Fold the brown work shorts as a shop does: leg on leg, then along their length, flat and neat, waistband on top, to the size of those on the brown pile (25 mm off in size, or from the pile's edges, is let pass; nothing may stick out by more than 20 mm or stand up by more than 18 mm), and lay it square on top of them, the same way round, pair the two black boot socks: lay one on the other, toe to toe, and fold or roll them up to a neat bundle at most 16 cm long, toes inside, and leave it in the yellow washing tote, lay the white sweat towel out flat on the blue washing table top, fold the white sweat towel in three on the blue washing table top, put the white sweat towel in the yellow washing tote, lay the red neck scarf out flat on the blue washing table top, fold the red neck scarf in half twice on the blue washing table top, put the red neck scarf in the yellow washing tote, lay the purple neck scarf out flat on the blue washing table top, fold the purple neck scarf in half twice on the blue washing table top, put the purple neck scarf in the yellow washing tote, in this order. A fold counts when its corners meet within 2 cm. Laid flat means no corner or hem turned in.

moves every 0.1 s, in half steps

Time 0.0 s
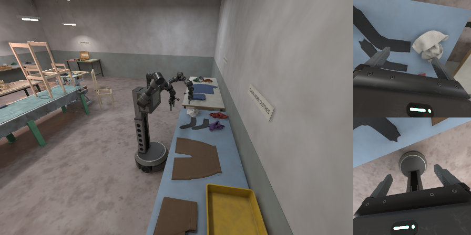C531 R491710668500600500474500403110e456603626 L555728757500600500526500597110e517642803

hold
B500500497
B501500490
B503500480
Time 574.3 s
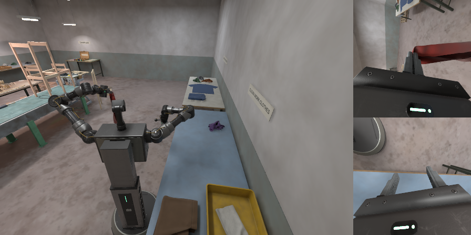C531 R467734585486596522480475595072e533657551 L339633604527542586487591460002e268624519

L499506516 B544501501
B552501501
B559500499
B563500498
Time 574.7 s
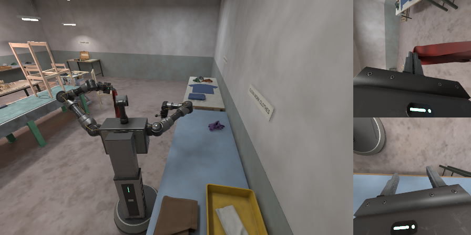C531 R465735609486597522479476595072e532658573 L337634629527543586487590459002e266623541

B565500500
B566500501
B566500500
B562500500
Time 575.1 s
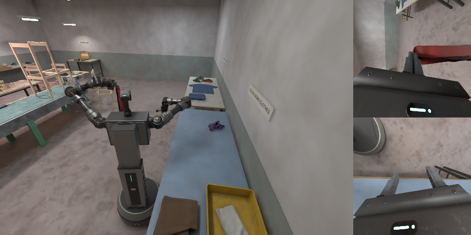C531 R463735638486597521479476595072e530658601 L335634658527543586487590459002e265623569

B558500500
B550500501
B541500501
B531500500
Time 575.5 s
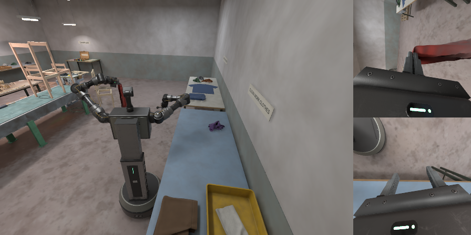C531 R462735659486597521479476595072e529658624 L334635679527543586487590459002e264623591

B521500500
B510500500
B503500498
B501500493
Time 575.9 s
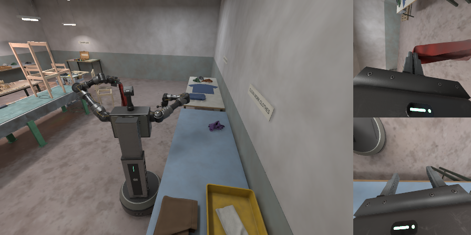C531 R462735662486597521480476595072e529658629 L334634682527543586487590459002e263623597

B502500486
B504500479
R503502504 B505500473
L503502506 B506500468
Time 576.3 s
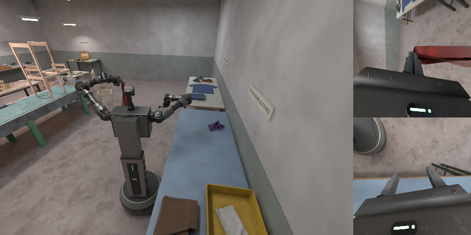C531 R470735660487597522486476596072e533658623 L343634688533543584484590460002e266623606

B508500462
B509500456
R502500500 B510500452
L502500502 B511500447
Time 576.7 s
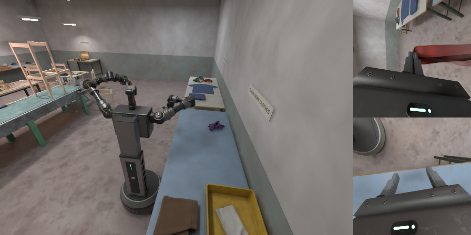C531 R484735652490597524499476597072e541658609 L363634697544543579479590463002e275623626

R502500500 B512500441
B513499437
L504498497 B514499432
B514499430
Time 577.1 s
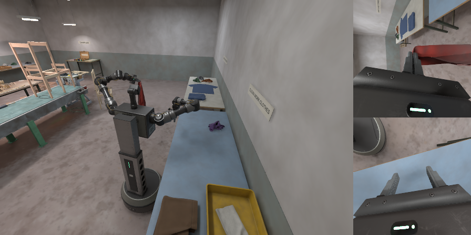C531 R503735639495597525518476595072e550658586 L392634706558543569472590467002e292623652

B515499425
L500500500 B516499422
B517499419
L502500500 B517499418
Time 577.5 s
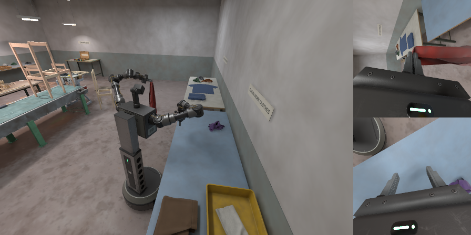C531 R521735618501597526540476589072e555658555 L430634710573543553465590475002e319623680

R502500498 B517499417
B517499415
B518498413
B518498413
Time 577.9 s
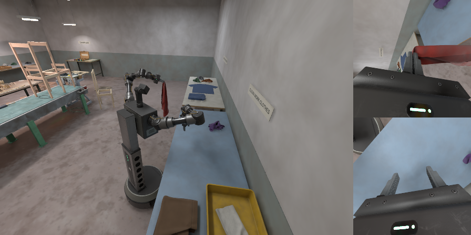C531 R535735591508597525561476576072e552658522 L470634703584543533460590484002e355623703

B517498415
B517498416
B517498417
B517498417
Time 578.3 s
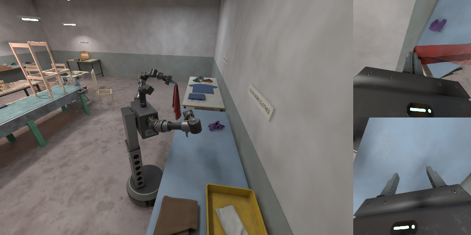C531 R542735561514597522578476558072e540658491 L507634686590543511457590495002e396623715

B517498419
B516499423
B516499426
B515499429
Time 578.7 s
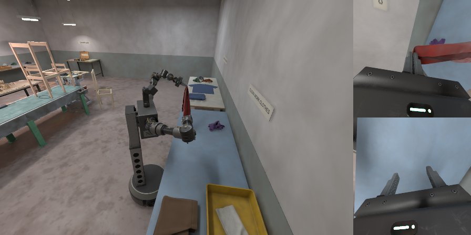C531 R542735534518597518589476538072e523658465 L537634663590543490457590505002e436623717

B514499430
R500500500 B513499435
B512499439
L498500500 B511499445
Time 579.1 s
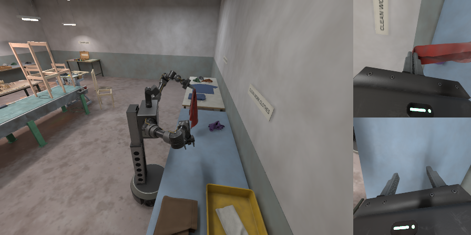C531 R536735512521597514595476520072e505658447 L556634640586543473459590513002e468623712

B511499449
B510499455
R500500502 B508499460
R500500502 B506499466
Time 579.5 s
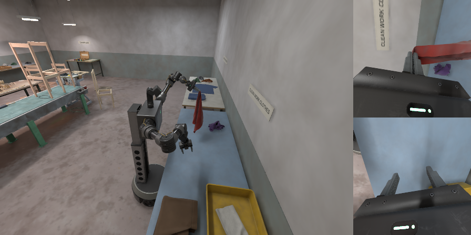C531 R530735498523597511597476508072e490658437 L567634622582543462461590518002e490623704

L496498503 B506499471
B505499477
B503499484
R500500502 L501500504 B502499490
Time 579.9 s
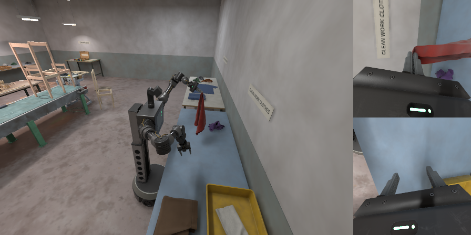C531 R527735491524597510597476502072e481658433 L571634613579543457462590521002e501623699

hold
R500498502
hold
hold
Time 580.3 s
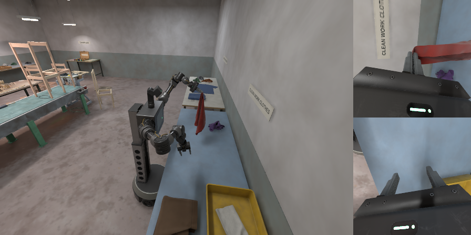C531 R527735491524597510597476501072e481658433 L571634613579543456462590521002e502624699

hold
B500500500
hold
hold
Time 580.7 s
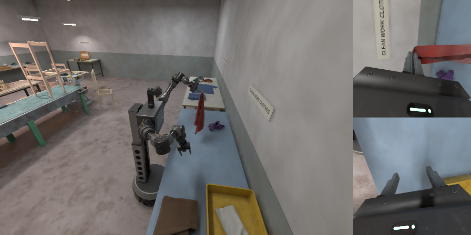C531 R527735491524597510597476501072e481658433 L571634613579543456462590521002e502624699

hold
hold
hold
hold
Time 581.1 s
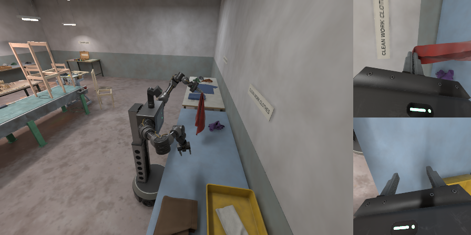C531 R527735491524597510597476501072e481658433 L571634613579543456462590521002e502624699

hold
hold
hold
hold
